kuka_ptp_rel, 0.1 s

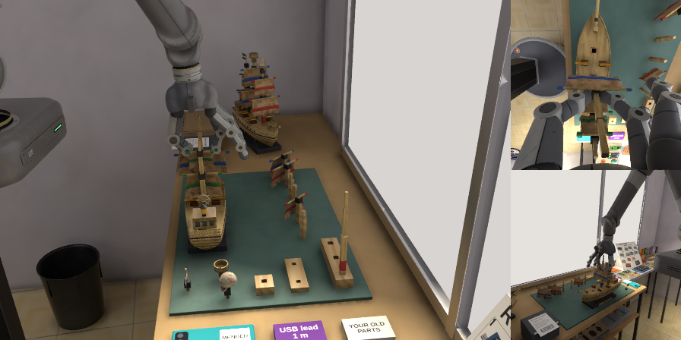R joints -57 25 -28 129 16 30 -5, 431 215 213, 8 2 -100, 99 13 8, 10, tips 0 -18 175, 30 95 176, 0 15 177, -30 95 176. Torso joints 845. Base. Camera 598 -830 668, -4 90 -43, 100 3 -3

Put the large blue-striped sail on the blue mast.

PTP_REL {A1 -0.03, A2 0.25, A3 -0.06, A4 -0.15, A5 0.37, A6 0.02, A7 -0.31}
GRIP(0.0)
